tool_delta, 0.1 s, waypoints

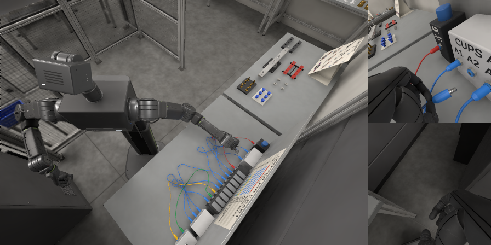R -625 1022 147, 70 71 7, -51 58 -64, 10, tips 14 23 91, 14 55 92, 6 37 62, -8 34 55, -18 33 50. L 370 1090 375, 11 96 -25, -72 -9 -69, 0, tips 13 -32 90, 16 -45 92, 6 -38 53, -9 -36 47, -19 -35 43. Base. Camera 1160, 2 89 46, 100 -2 0

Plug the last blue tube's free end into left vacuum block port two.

R500500500500500500499t501499500i500501500m500500500r500501499l499500500 L525486523503500493500t502491495i502508495m500500501r500500500l501500500 B500501501
